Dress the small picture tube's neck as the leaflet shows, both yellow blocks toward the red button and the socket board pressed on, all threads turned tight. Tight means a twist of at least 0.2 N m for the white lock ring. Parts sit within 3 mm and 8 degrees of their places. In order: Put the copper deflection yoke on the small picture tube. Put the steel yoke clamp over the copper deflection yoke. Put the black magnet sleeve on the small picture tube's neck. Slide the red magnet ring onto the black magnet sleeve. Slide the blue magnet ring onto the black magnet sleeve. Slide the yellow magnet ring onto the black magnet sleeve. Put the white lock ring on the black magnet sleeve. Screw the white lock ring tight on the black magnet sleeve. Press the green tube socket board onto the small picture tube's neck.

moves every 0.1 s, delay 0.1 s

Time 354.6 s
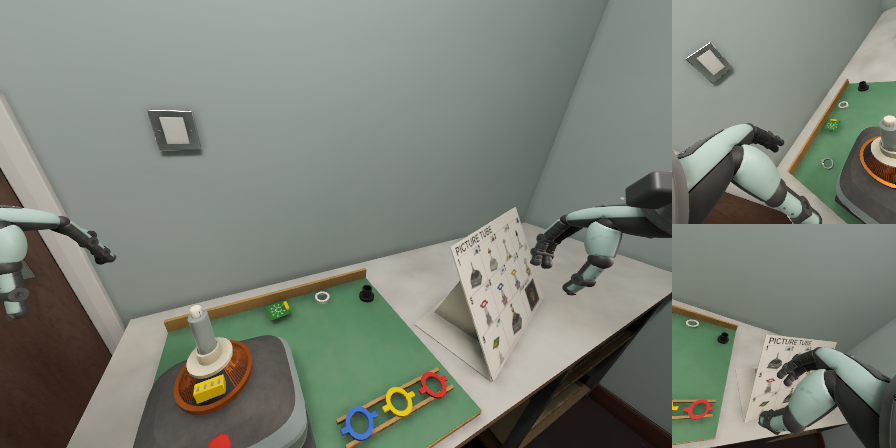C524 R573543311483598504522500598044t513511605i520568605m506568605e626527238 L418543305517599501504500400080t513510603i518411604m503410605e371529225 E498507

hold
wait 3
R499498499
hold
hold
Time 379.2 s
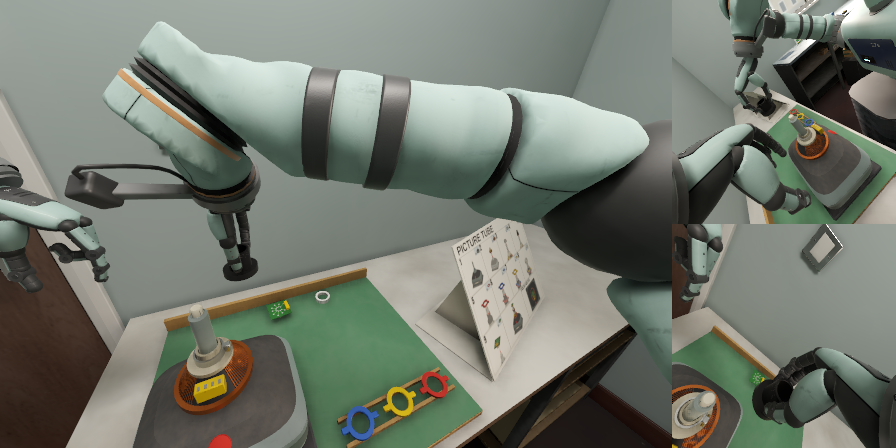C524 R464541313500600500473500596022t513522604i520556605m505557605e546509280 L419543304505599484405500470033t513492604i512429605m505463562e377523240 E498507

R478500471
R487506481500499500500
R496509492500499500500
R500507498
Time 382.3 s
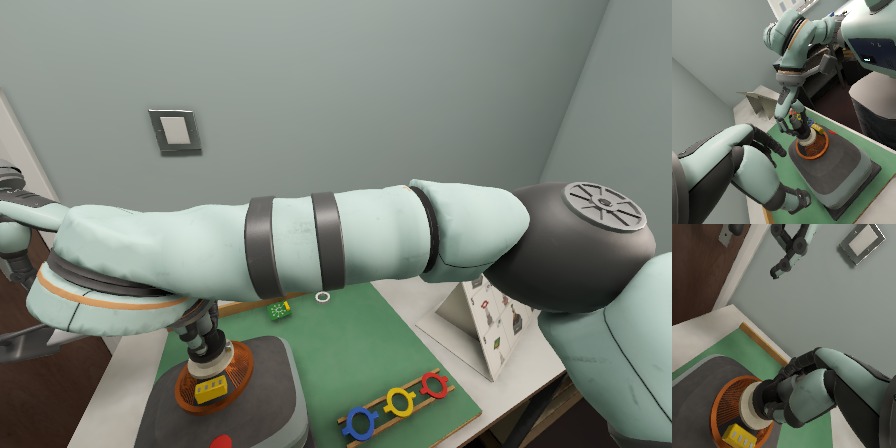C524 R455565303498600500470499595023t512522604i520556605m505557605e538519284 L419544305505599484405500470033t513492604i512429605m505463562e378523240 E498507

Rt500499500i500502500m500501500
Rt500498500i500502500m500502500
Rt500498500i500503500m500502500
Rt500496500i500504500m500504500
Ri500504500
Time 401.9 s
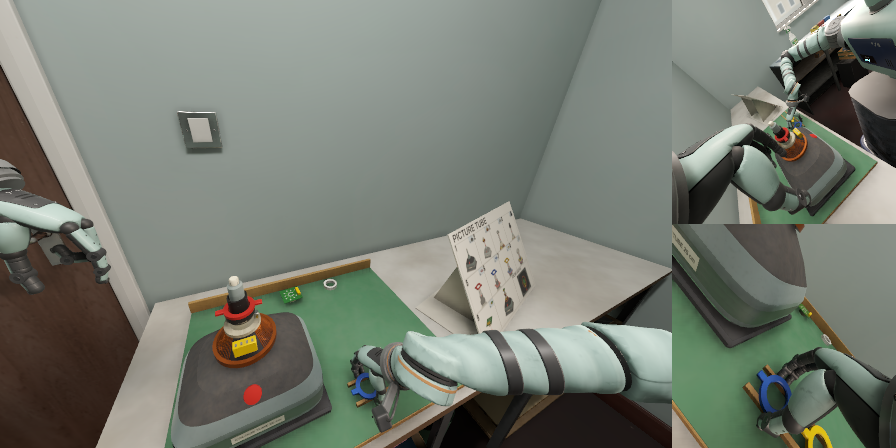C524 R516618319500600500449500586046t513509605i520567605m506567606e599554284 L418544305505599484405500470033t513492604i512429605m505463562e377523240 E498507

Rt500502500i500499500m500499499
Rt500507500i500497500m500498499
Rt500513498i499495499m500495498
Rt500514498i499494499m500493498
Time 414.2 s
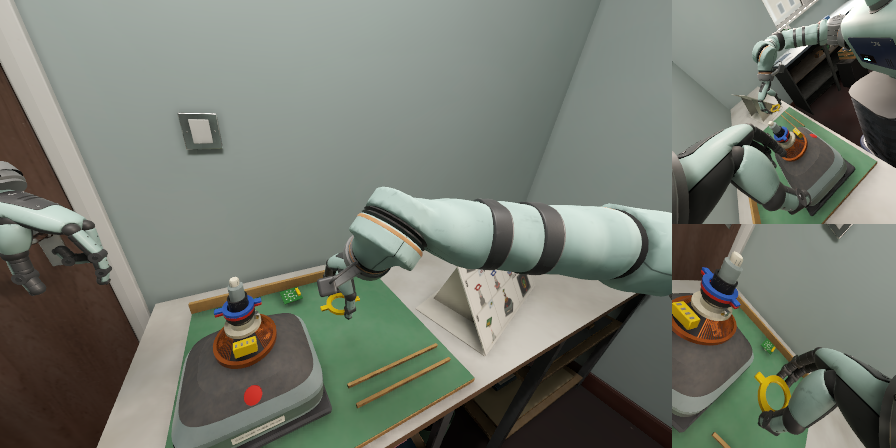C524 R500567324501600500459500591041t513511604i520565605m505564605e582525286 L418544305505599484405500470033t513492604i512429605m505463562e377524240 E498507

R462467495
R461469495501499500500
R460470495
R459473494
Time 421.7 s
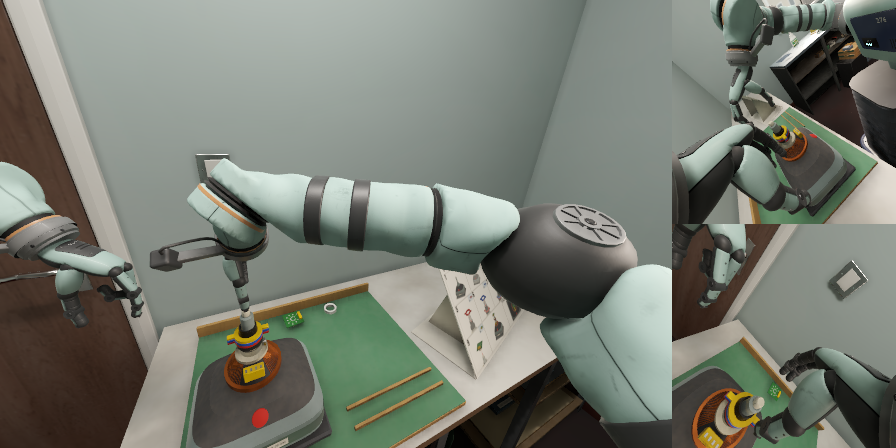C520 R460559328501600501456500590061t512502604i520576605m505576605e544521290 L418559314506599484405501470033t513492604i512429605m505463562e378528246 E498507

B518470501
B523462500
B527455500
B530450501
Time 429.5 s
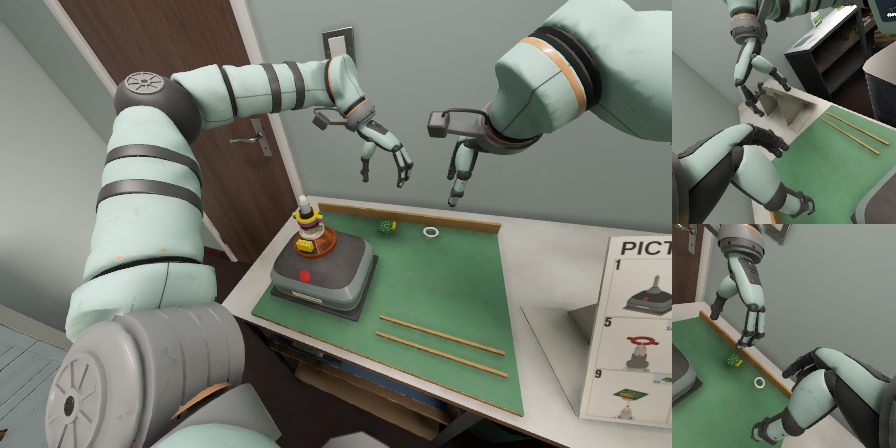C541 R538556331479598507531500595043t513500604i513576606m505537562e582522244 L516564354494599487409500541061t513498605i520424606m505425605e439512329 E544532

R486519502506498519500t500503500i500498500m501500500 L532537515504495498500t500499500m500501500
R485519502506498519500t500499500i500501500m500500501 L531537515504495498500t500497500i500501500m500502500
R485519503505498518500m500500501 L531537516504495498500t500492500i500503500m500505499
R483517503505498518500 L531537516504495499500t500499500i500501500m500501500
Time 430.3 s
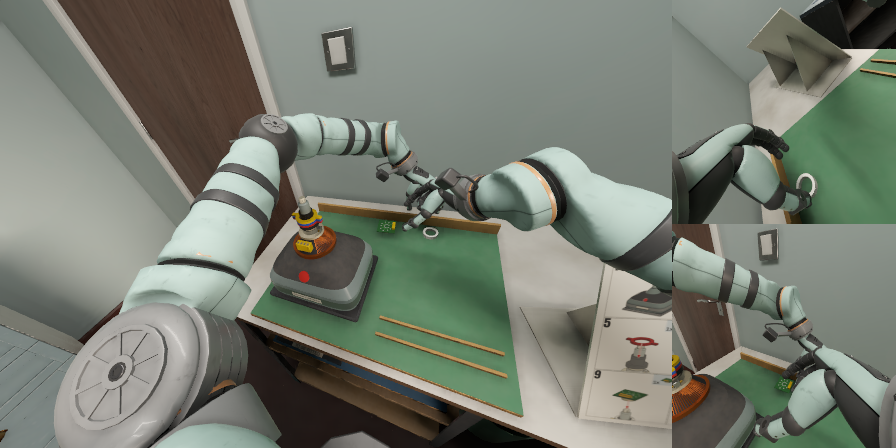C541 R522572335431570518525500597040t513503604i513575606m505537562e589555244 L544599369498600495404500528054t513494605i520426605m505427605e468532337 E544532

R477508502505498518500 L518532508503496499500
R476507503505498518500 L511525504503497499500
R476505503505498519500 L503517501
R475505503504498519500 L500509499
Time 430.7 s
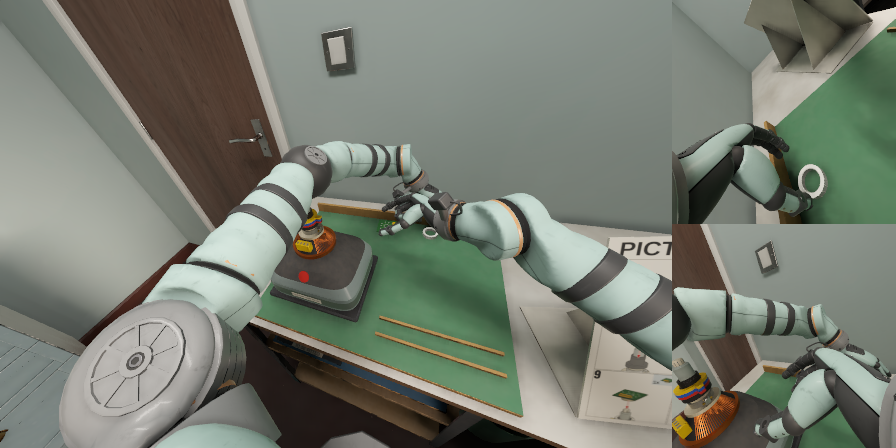C541 R511575337413546519522500598040t513503604i513575606m505537562e583571244 L552614374499600499403500522055t513495605i520426605m505426605e478544336 E544532

R475504503504499518500e473533501 L500502498
R475503503504499518500e471531500
R476502502504498518500
R476501502503499516500
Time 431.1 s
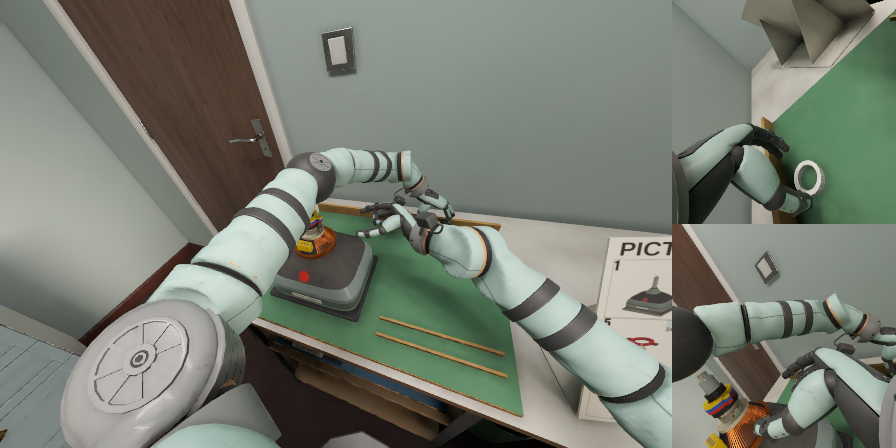C541 R500577339404519518519500598040t513503604i513575606m505537562e572585245 L552617374500600500402500522056t513495605i520426605m505426605e479546336 E544532

R476500502502499512500e476509504
R478499502502499507500e484499507
R481498501e491493507
R488498499e496494505
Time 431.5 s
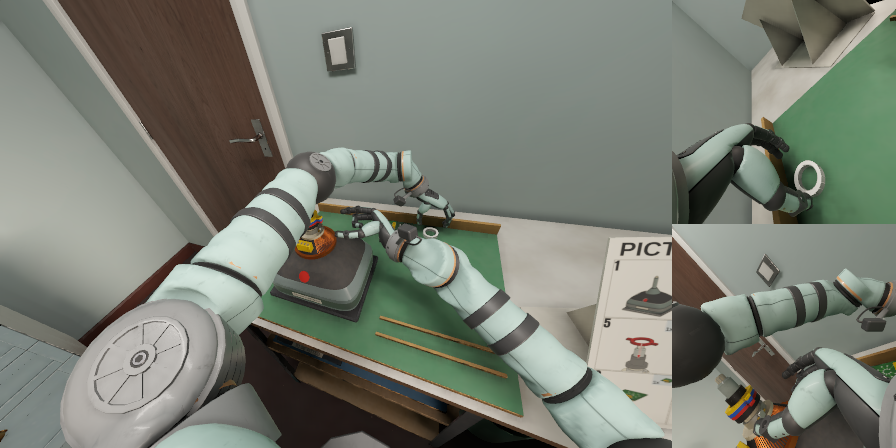C541 R490577341401500517517500599040t513503604i513575606m505537562e562589246 L552617374500600500402500522056t513495605i520426605m505426605e480546336 E544532

hold
hold
hold
hold
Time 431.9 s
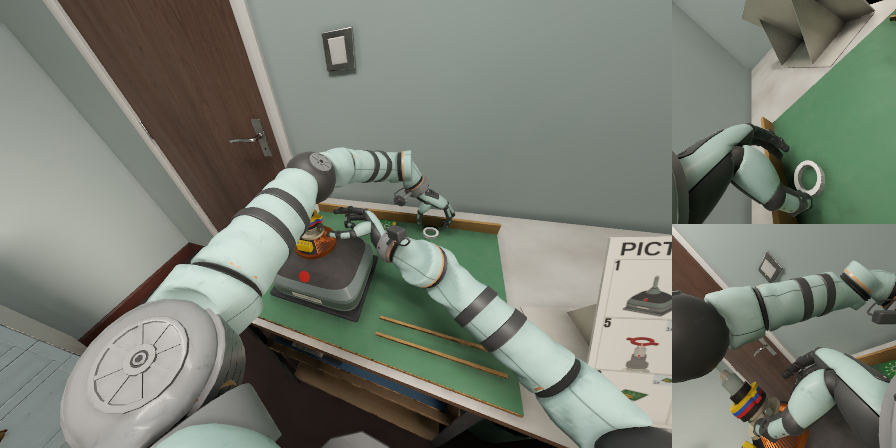C541 R487577341401500517517500599040t513503604i513575606m505537562e562588248 L552617374500600500402500522056t513495605i520426605m505426605e479546336 E544532

hold
R500497497 L498498497
hold
hold
R498497497
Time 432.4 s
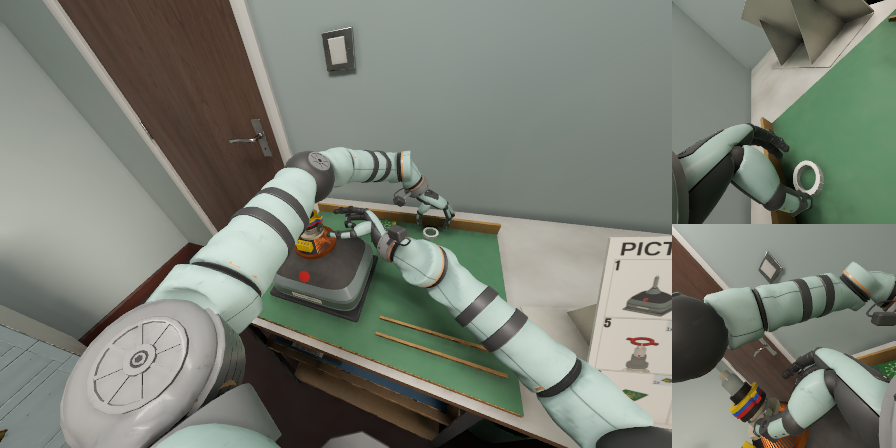C541 R487577341401500517517500599040t513503604i513575606m505537562e562588248 L552617374500600500402500522056t513495605i520426605m505426605e479546336 E544532

R493496498e498494504 L500504498
R486496500e497488508 L499509498501500499500
R481498501e493486510 L499506498
R478498501t500503500i500499500e490485510 L499502498t500498500i500502500m500503500
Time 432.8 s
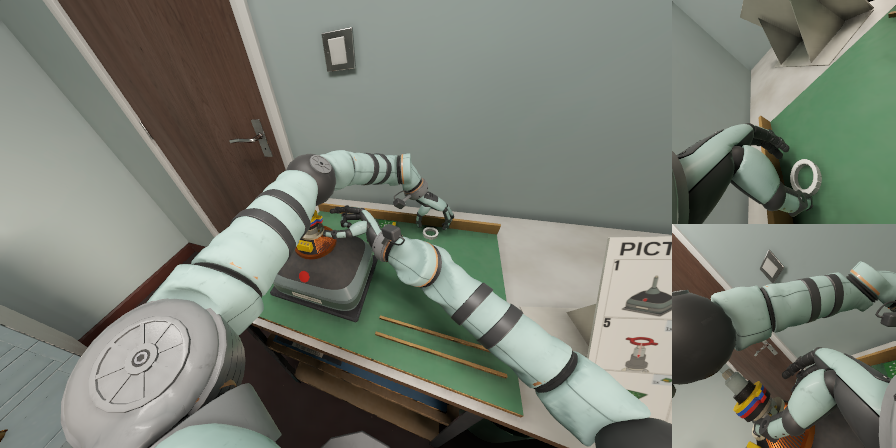C541 R484577342401500517517500599040t513503604i513575606m505537562e561585250 L552619374500600500402500522056t513495605i520426605m505426605e479548336 E544532

R480497500t500505500i500497500e489487509 L499504498t500496500i500504500m500505500
R483497500500501499500e489491507 L500510497i500504500m500505500
R488498500t500505500i500497500e490494504 L500510497t500496500i500505500m500505500
R491498498i500496500e493497503 L500507498t500496500i500505500m500505500
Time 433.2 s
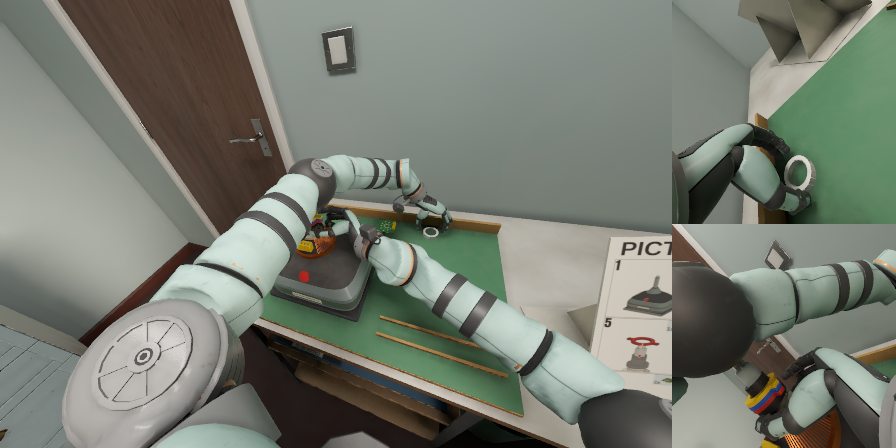C541 R475577343401500517517500599036t513507604i513573606m505537562e557578254 L552623374501600500402501522049t513492605i520429605m505430605e480550336 E544532

R495497497500500500500t500504500e496499501 Lt500496500i500505500m500505500
Rt500504500i500496500 Lt500496500i500505500m500505500
Rt500504500i500496500 Lt500496500i500505500m500505500
Rt500499500i500496500 Lt500496500i500505500m500505500
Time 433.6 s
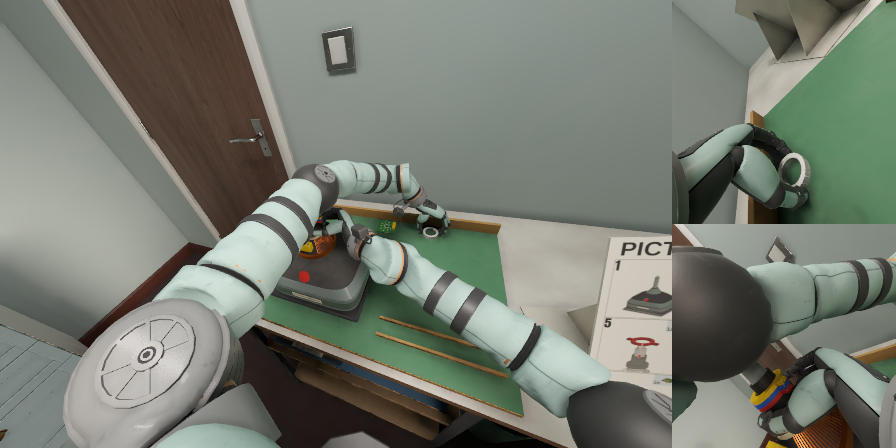C541 R473577344401500517517500599030t513510604i513569606m505537562e555577254 L552625374501600500402501522040t513488605i520435605m505436605e480552336 E544532

Ri500495500 Lt500499500i500501500m500501500
Ri500498500 Lt501490498i500504499m500504498
Rt500509499i500492499m500500499 Lt501481496i499508498m500507497
Rt501519497i501485497m500500497 Lt502475494i499511497m500511496
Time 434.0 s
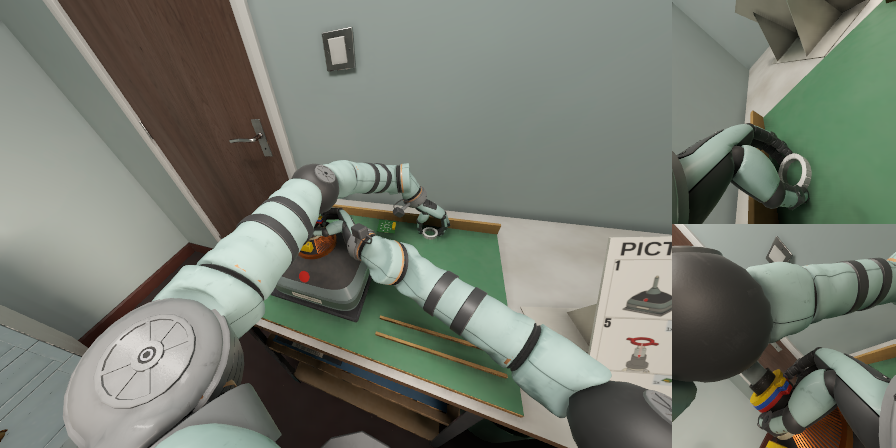C541 R473577344401500517517500599029t513509604i513565606m505537562e555577254 L552625374501600500402501522038t513488605i520437606m505438606e480552336 E544532

Rt501526495i502478494 Lt501477495
Rm500500497 Lt502476494i499513497m499512496
Rt502525494i503476493m500500497 Lm499512497
hold
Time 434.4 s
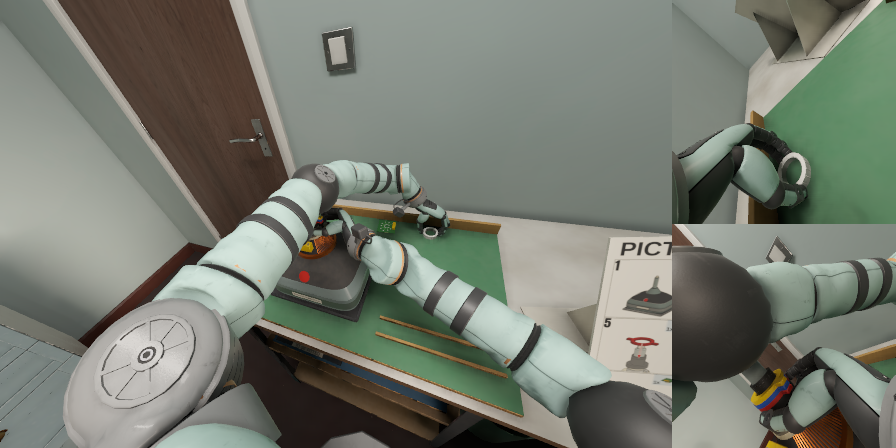C541 R473577344401500517517500599025t513512604i512564605m505537559e555577254 L552625374501600500402501522035t513486604i520438605m506438605e480552336 E544532

Rm500500497
hold
hold
R500497495m500500498
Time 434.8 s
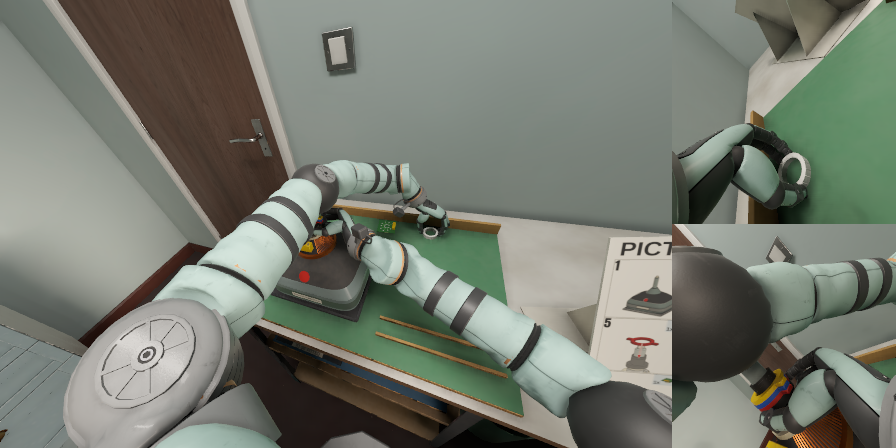C541 R473577344401500517517500599025t513513604i512564605m505537556e555577254 L552625374501600500402501522035t513486604i521438605m505439605e480552336 E544532

hold
hold
Rm500501498 L499488498
L498477497
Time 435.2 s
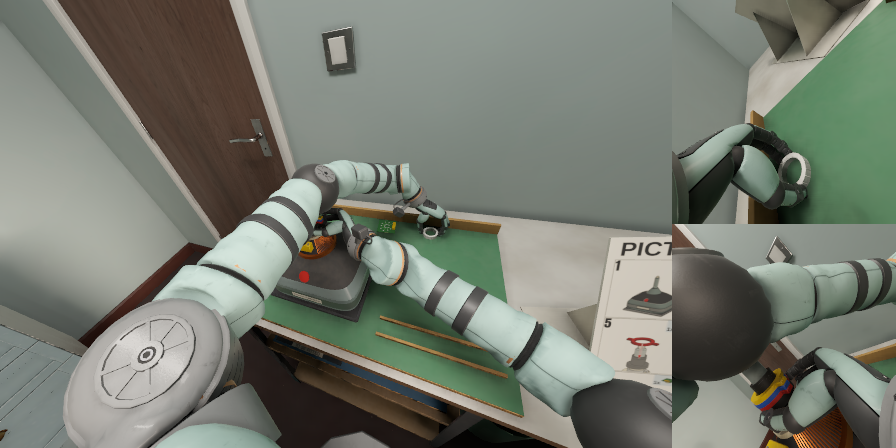C541 R473577344401500517517500599025t513513604i512564605m505537554e556576254 L552625374501600500402500522035t513486604i521438605m505439605e480552336 E544532

L488467494500497500500
L478460490500495500500
R499497496 L470457487500494500500
L466457486500493501500e462456497
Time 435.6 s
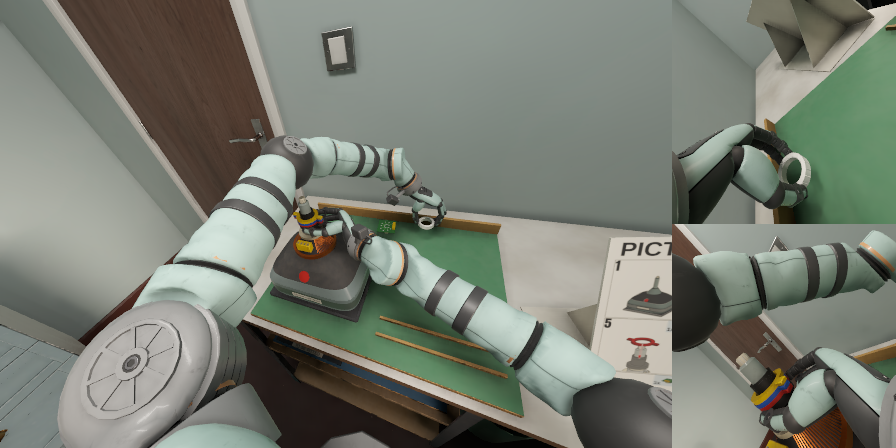C541 R473577344401500517517500599025t513513604i512564605m505538553e556576255 L546610371501600501401501517035t513486604i521438605m505439605e471539338 E544532

L465459485499493501500e463460492
L464460485499493500500e460468490
L463460485499493500500e454479490
L463461484499493501500e452489489
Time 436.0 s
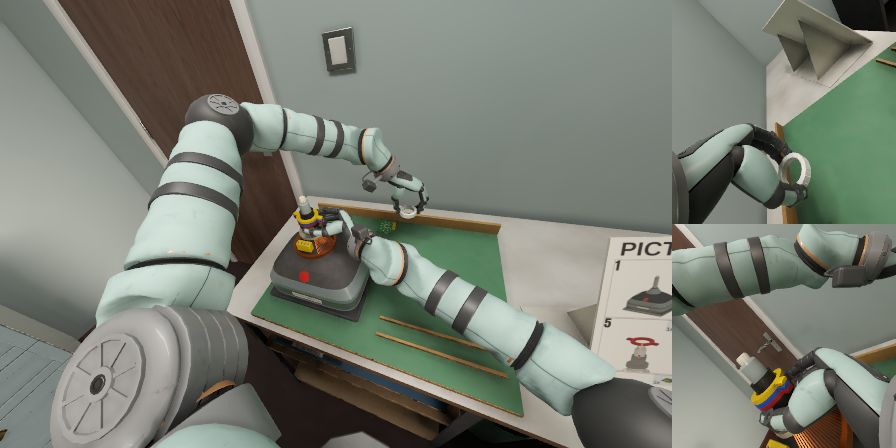C541 R473577344401500517517500599025t513513604i512564605m505538553e556576255 L530593365501600501400501506035t513486604i521438605m505439605e452520335 E544532

L463461484499493501500e450496487
L463462485500493501500e452501485
L462462485500493501500e454506484
L461463485499493501500
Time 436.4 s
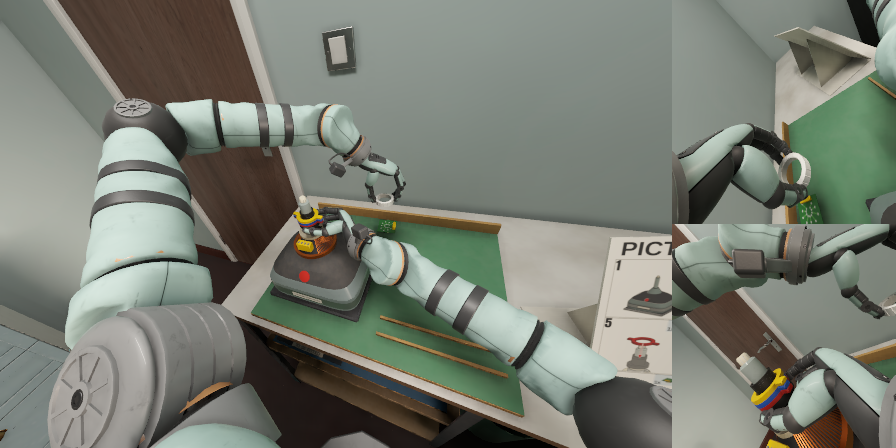C541 R473577344401500517517500599025t513513604i512564605m505538553e556576255 L514576359501600502400501495035t513486604i521438605m505439605e429517328 E544532

L460463485499493501500
L460464484500493501500
L460465483500493501500
L459467483499493501500
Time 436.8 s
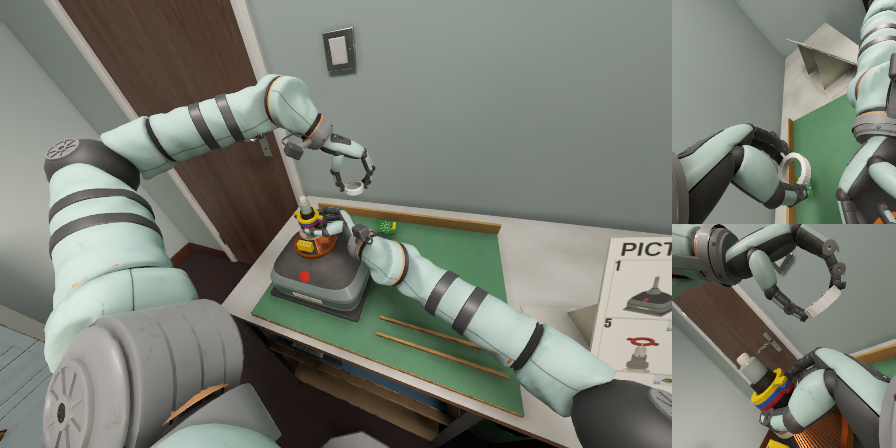C541 R473577344401500517517500599025t513513604i512564605m505538553e556577255 L497561353501600502401501484035t513486604i521438605m505439605e410524319 E544532

L457470483499493501500
Rt501524494 L457474483500494501500
L463487485500495501500e482524484
L471501488499495501500
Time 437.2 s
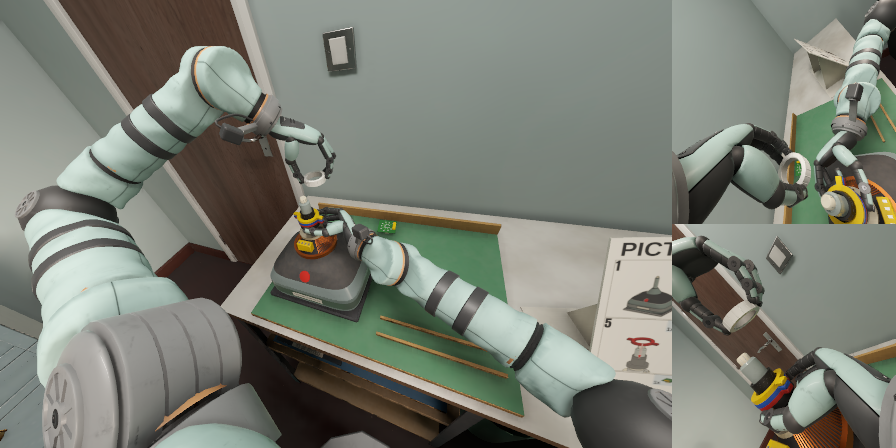C541 R473577344401500517517500599025t513513604i512564605m505538553e556577255 L478550346501600503403502475035t513486604i521438605m505439605e398535311 E544532

L483508493
L494510496
L500506498500499500500
L500501498500499500500
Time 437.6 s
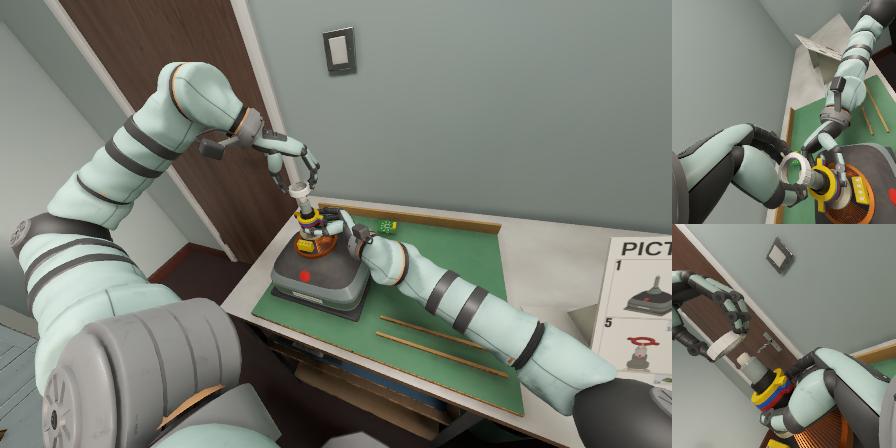C541 R473577344401500517517500599025t512513604i512564605m505538553e556576255 L472554344500600502404501471035t513486604i521438605m505439605e393542306 E544532

hold
hold
L501508499
L501517499
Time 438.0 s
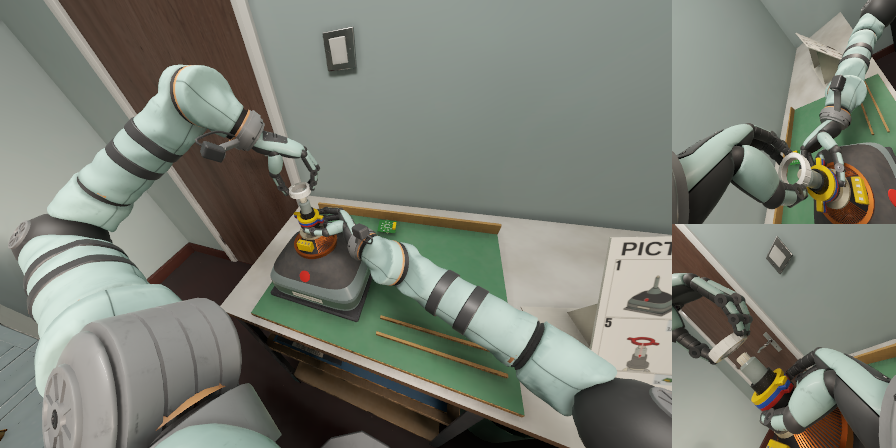C541 R473577344401500517517500599025t512513604i512564605m505538553e556576255 L472555344500600502404501471035t513486604i521438605m505439605e393542305 E544532

L500520498
L500518498e498508497
L500514498e499507499
L500509498
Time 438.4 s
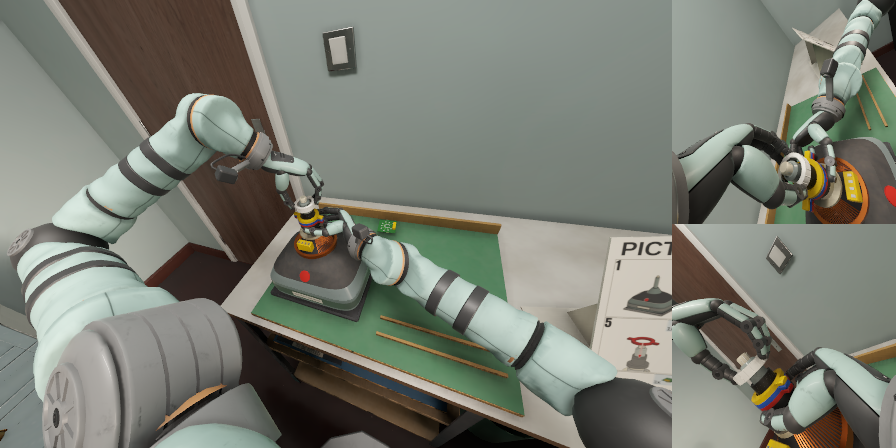C541 R473577344401500517517500599025t512513604i512564605m505538553e556576255 L473564344500600501404501471035t513486604i521438605m505439605e391545303 E544532

L500507498
L500506498
hold
L500499499
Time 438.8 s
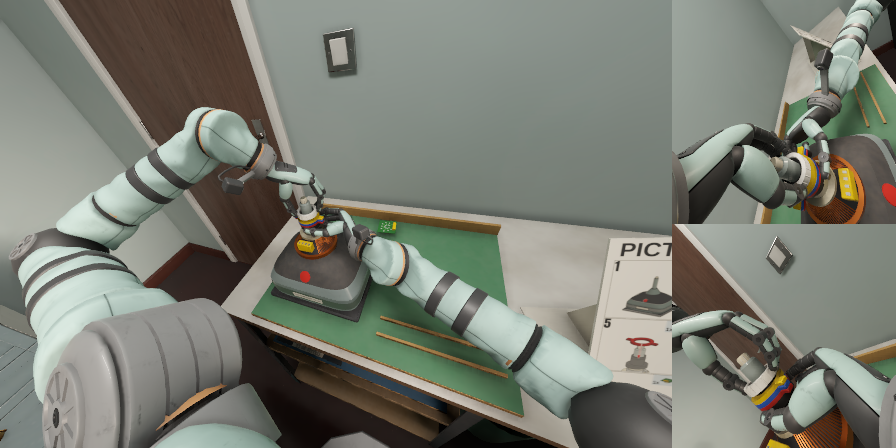C541 R473577344401500517517500599025t512513604i512564605m505538553e556577254 L473568344500600501404501471035t513486604i521438605m505439605e391547302 E544532

Lt503476494i497513497m500512496
hold
L500498498500502500500t502478495i497512498m500511497
L500499498500515501500t502480496i499511498m500509497
L500499498500530501500t501482496i499510498m501508497e508491512
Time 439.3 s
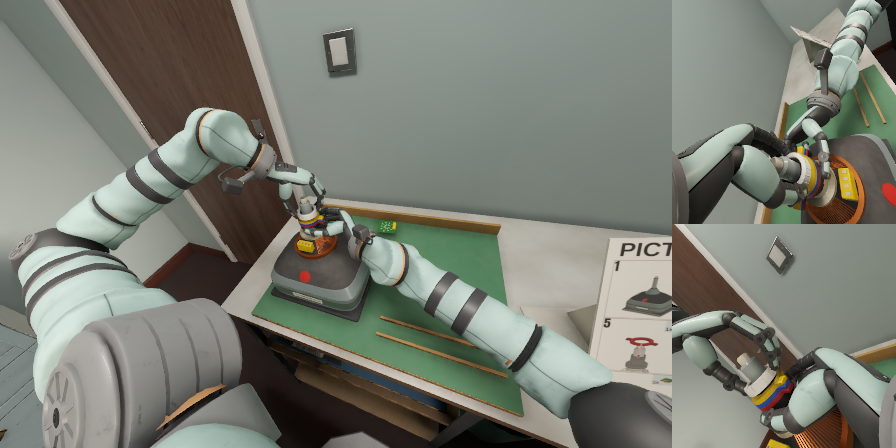C541 R473577344401500517517500599025t512513604i512564605m505538553e556577255 L473568344500600501404501472035t514486604i519438605m505439605e391547302 E544532

L501499498500542501500t500484497m501508498
L500499498500549501500t500485497i499509498m501507498
L500499498500551501500
L501499497501551500500t500486498i499508499
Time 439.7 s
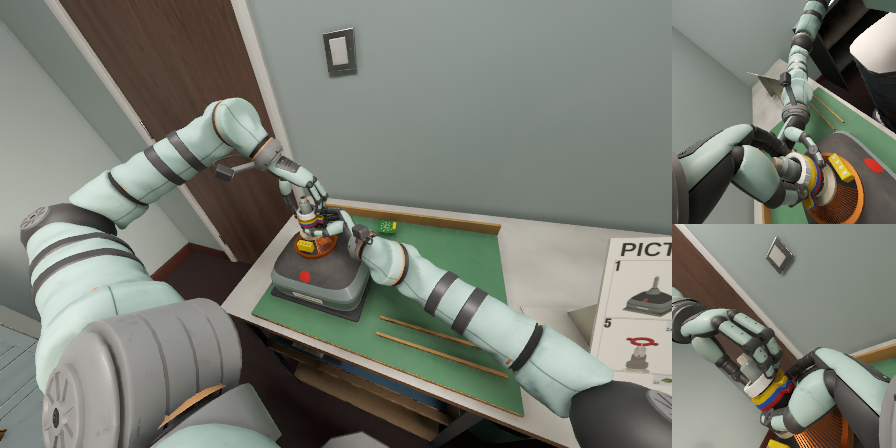C541 R473577344401500517517500599025t512513604i512564605m505538553e556577255 L473568344499600501405499531035t514486604i519438605m506438605e396539309 E544532

L500499497501552500500m500507498
L500498497500552501500
L500498498500552501500
L500499498501552501500t500486498i500507499m500506499
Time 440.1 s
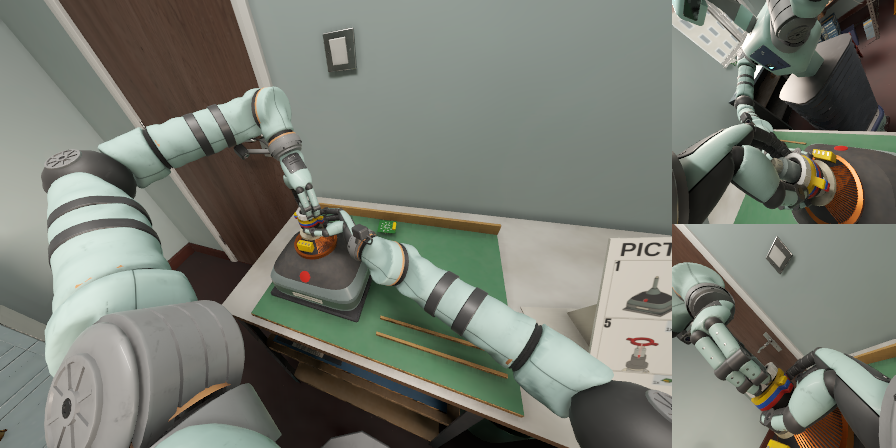C541 R473577344401500517517500599025t512513604i512564605m505538553e556577255 L473568344500600501455499589036t513487605i519438605m506439605e409526319 E544532

L500499497501552501500
L499499497500551501500
L499499498500551501500i499507499
L499499498500551500500t500489498i499505499m500504498e522481501
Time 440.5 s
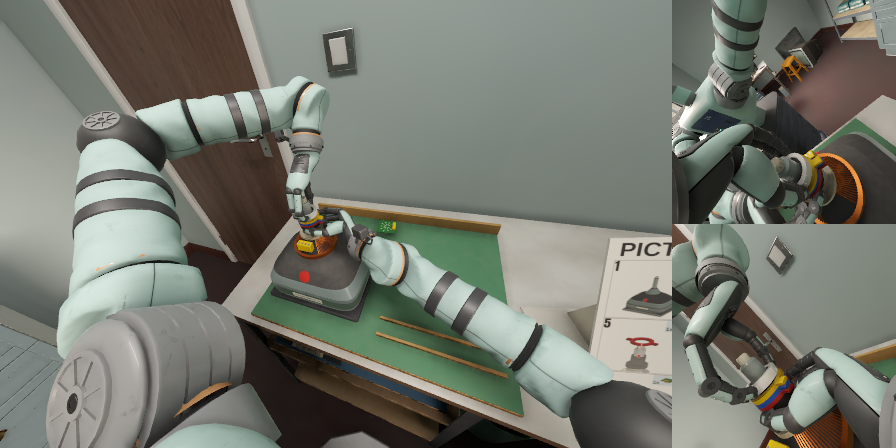C541 R473577344401500517517500599025t512513604i512564605m505538553e556577255 L473568343500600501531499595036t513487605i520438605m506439605e422518325 E544532

L499498498500545500500t500496500i500502500m500501500
L499498498501537501500t500501500i500499500m500499500
L500498500500522500500t500501500m500499500
L500498501499505500500t499502500i500498500m500498500
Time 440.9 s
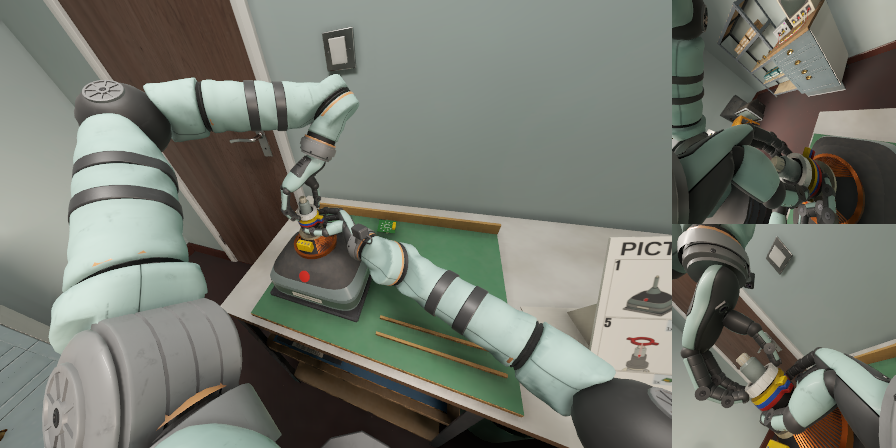C541 R473577344401500517517500599025t512513604i512564605m505538553e556576255 L472568343500600502584499554038t514488605i520438606m506438605e428511325 E544532

L500498500499485500500t499502500i500498500m500497500
L500498499500469500500t499504500i500494500m500493500
L500499499500459500500t500502500i500495500m500493500
L499499498500452500500t499500500m500496500
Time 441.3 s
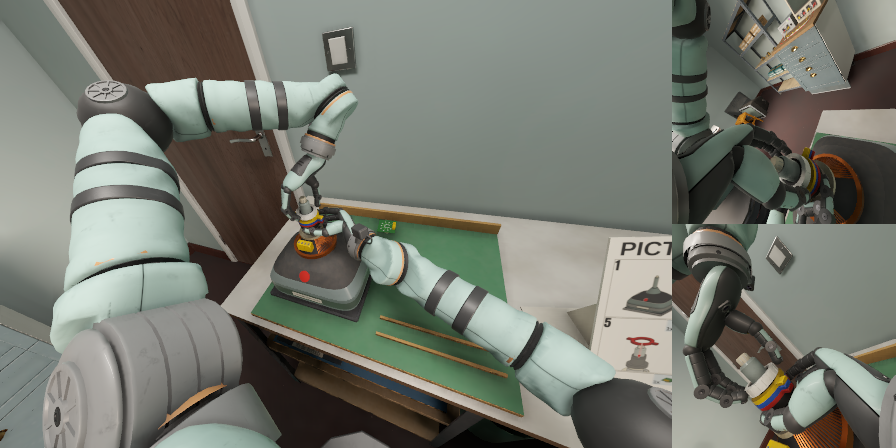C541 R473577344401500517517500599025t512513604i512564605m505538553e556576255 L472568344500600500573500568043t513490605i520434606m506434605e428512325 E544532

L499498498500449500500t500499500i500499500
L499498499501448500500
L500498499501449500500
L500498498500449500500
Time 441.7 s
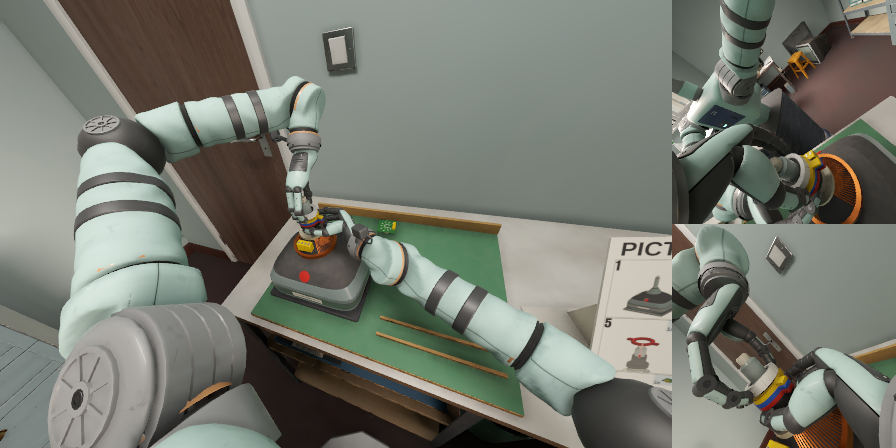C541 R473577344401500517517500599025t512513604i512564605m505538553e556576255 L472568344500600501506499600047t513491605i520431606m506430605e418521324 E544532

L500498498500448500500
L500499498500448500500
L500499498500448499500e468523476
Re499503499 L500498498500449499500
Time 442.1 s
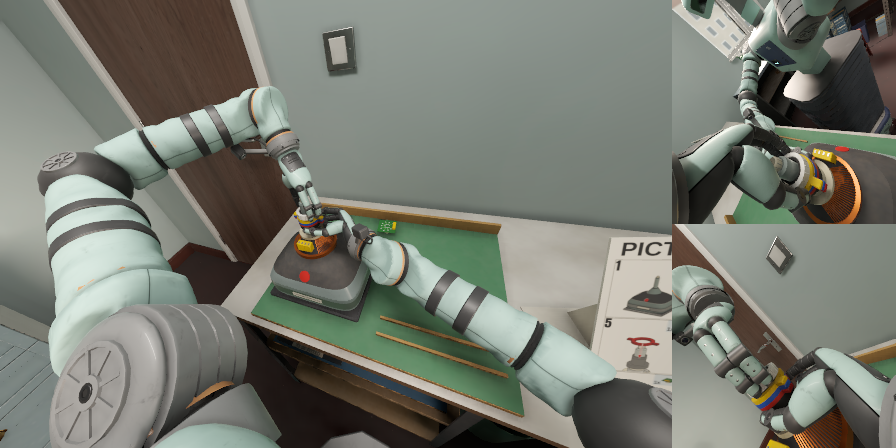C541 R473577344401500517517500599025t512513604i512564605m505538553e556576255 L472568344499600500433499574047t513491605i520431606m506430605e404528316 E544532

L500499497500449500500
L500498497500449500500t500497500i500503500m500503500e479521476
L500498498500455500500t500495500i500505500m500505500
L501498499500464499500m500505500
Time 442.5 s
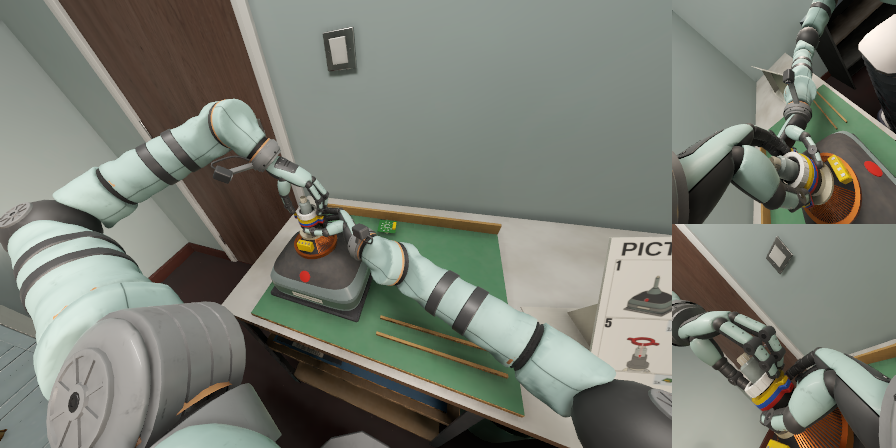C541 R473577344401500517517500599025t512513604i512564605m505538553e556577255 L472568344499600500400499505047t513490605i520431606m506431605e393539304 E544532

L501498498500479499500t500496500i500505500m500505500
L500498498500495500500t500499500i500506500m500505500e500504500
Re499500500 L500499498500514500500i500501500m500501500
L500499498500531500500t500494499i500502499m499502499
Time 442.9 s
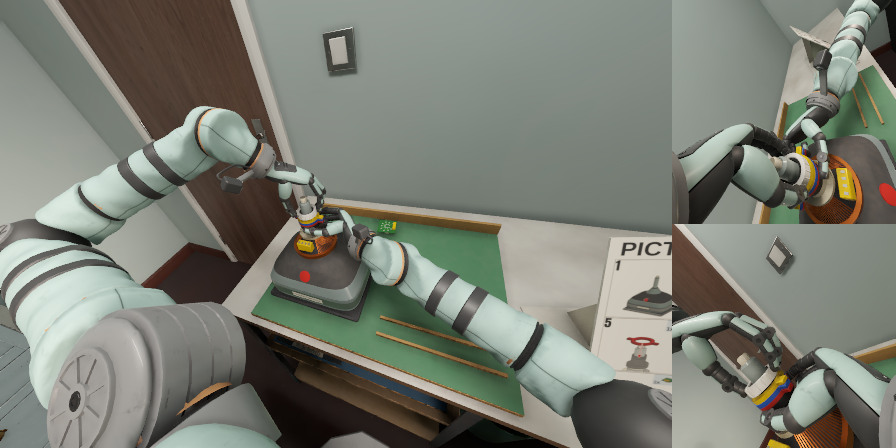C541 R473577344401500517517500599025t512513604i512564605m505538553e556576255 L472568344500600500404500472038t513487605i520436606m506436606e390541301 E544532

L499499498500542501500t500488498i499504499m499504499
L500499498500548501500t500487498i499506499m500505499e520482525
L500498499500551500500t500488498i499508499m500507498
L500498499500552500500m500508498
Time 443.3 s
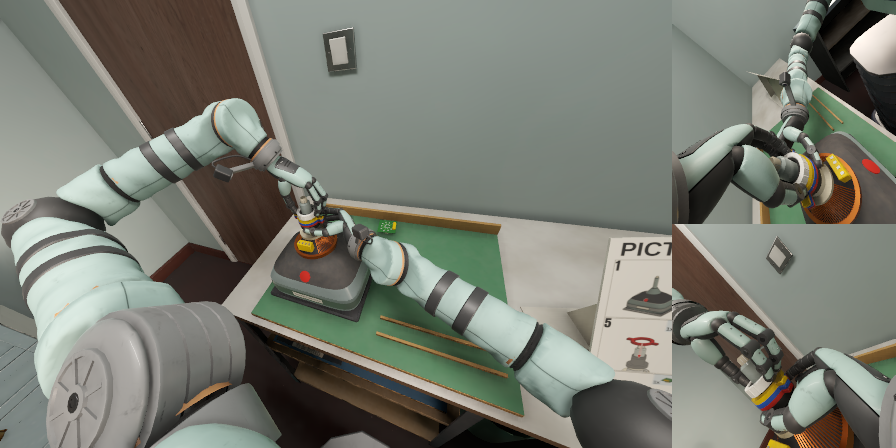C541 R473577344401500517517500599025t512513604i512564605m505538553e556577255 L472568344499600500405499530036t513485604i520436605m505436605e396536308 E544532

L500498498500552500500
L500498498500552500500t500488498
L501498499500552500500
L501498498500552500500e536482519
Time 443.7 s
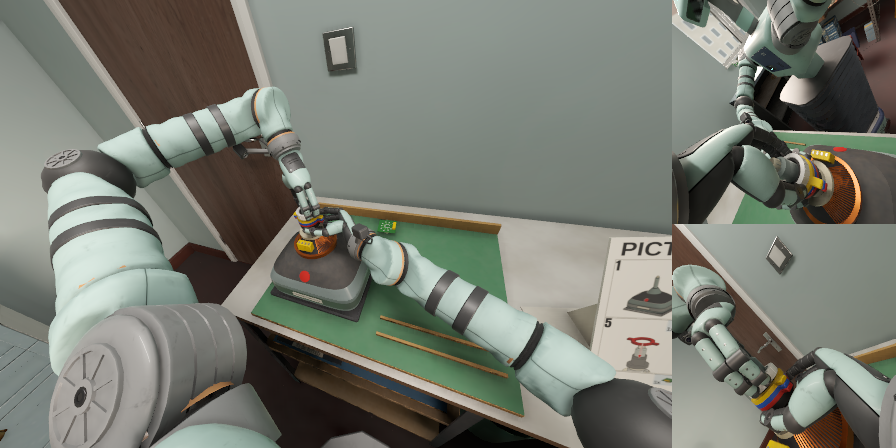C541 R473577344401500517517500599025t512513604i512564605m505538553e556576255 L472568344500600500455500589036t513485604i520437605m505437605e409526319 E544532

L500498498501552500500
L500498498501551500500
L500498498500551500500e528480505
L500498498500551500500t500490498i500505499m500505499
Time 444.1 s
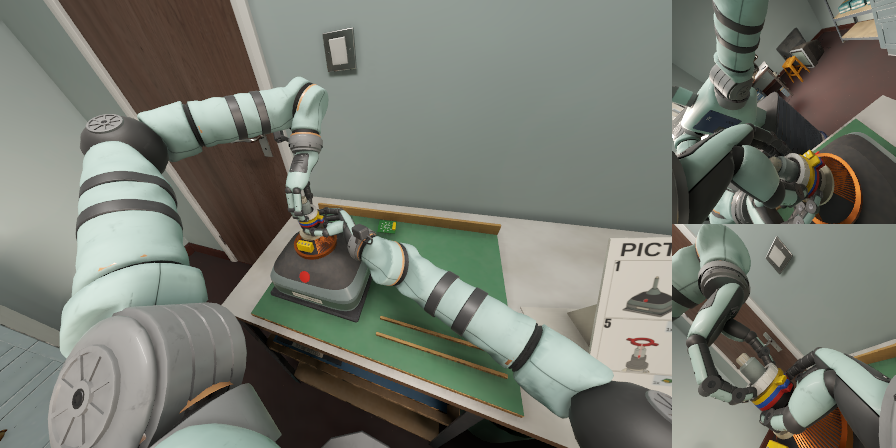C541 R473577344401500517517500599025t513513604i512564605m505538553e556577254 L472568344500600500531500595036t513486604i520437605m505437605e422519326 E544532

L500498498500546500500t500497500i500502500m500502500
L500498498500537501500t500501500i500499500m500499500
L499498498500521500500t500501500i500498500m500499500
L500498498500507500500t499501500i500498500m500498500
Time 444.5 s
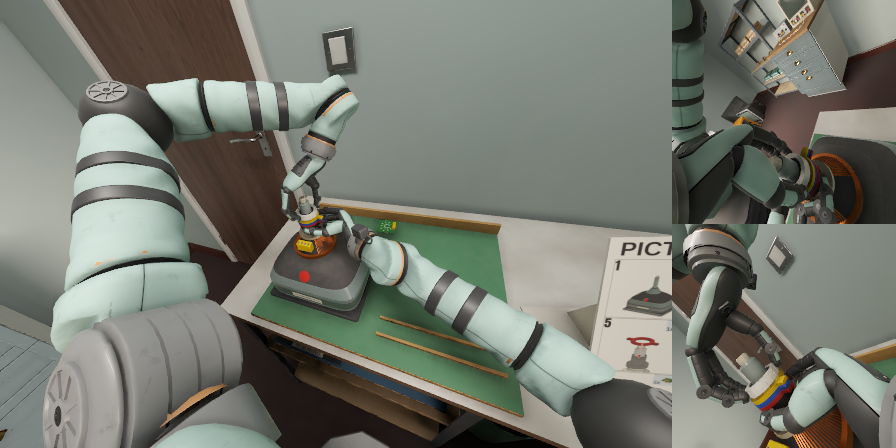C541 R473577344401500517517500599025t512513604i512564605m505538553e556576255 L472568344499600500584501554038t514487605i520437605m505436605e429511325 E544532

Lt499502500i500497500m500497500
Lt499504500i500496500m500496500
hold
Lt500502500
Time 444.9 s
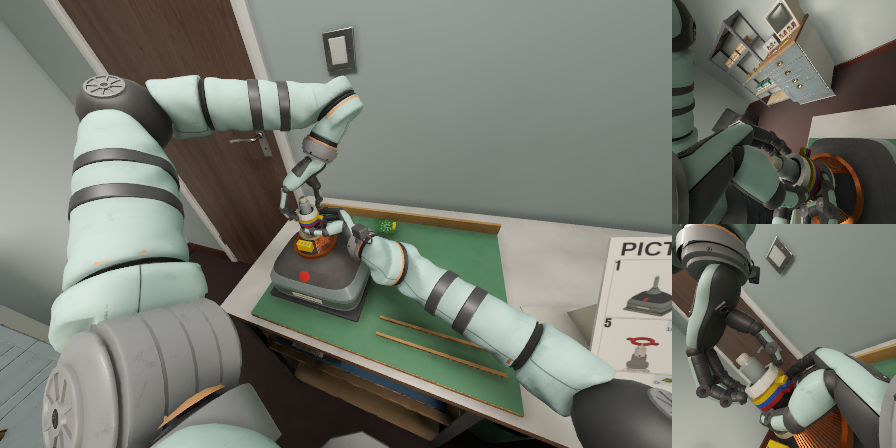C541 R473577344401500517517500599025t512513604i512564605m505538553e556576255 L472568344499600500587501549043t513489605i520433605m505433605e430510325 E544532

L499498499501498500500
L499498499501485499500t500499500
L500497498500470499500
L500498498500459499500
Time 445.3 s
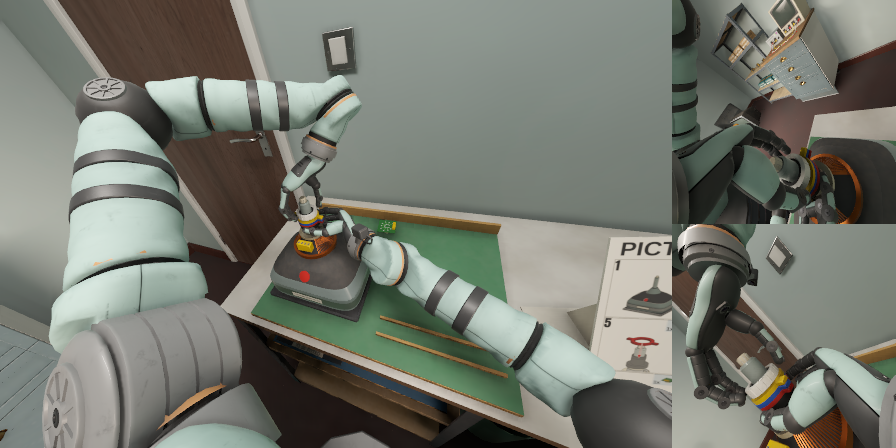C541 R473577344401500517517500599025t512513604i512564605m505538553e556576255 L472568344500600501582500557047t513491605i520432605m505432605e428512325 E544532

L500498498500452500500
L499498499500449500500
L499498499500448500500
L499498498500448500500
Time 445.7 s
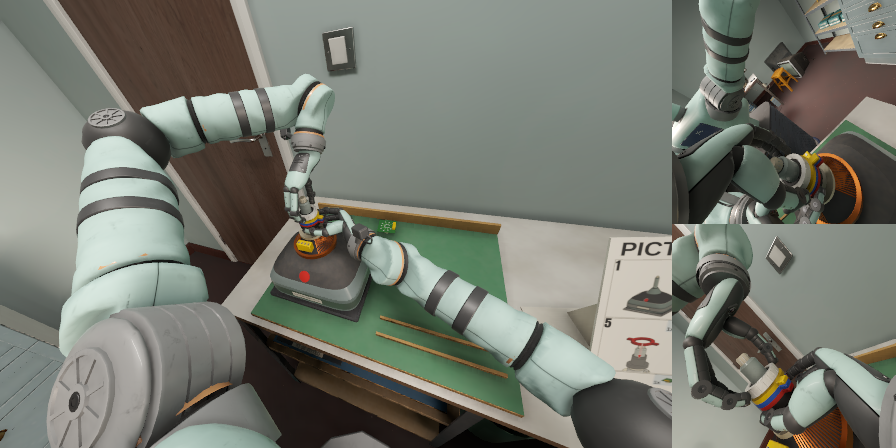C541 R473577344401500517517500599025t512513604i512564605m505538553e556576255 L472568344500600501526499597046t513490605i520432605m505432605e421520325 E544532

L500499498500449500500
L500499498500449500500
L500498498500448499500
L500498498500448499500e468521476
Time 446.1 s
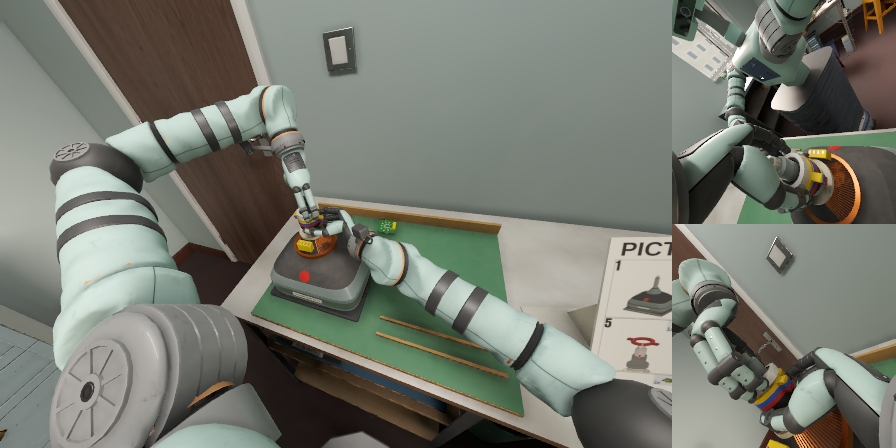C541 R473577344401500517517500599025t512513604i512564605m505538553e556576255 L472568344500600501450499586046t513490605i520432605m505432605e408526318 E544532

L500499498500449500500
L501499497499449500500
L500498498499450499500t500497500i500503500m500503500e479521476
Re500500501 L500498498500455499500t500495500i500505500m500505500
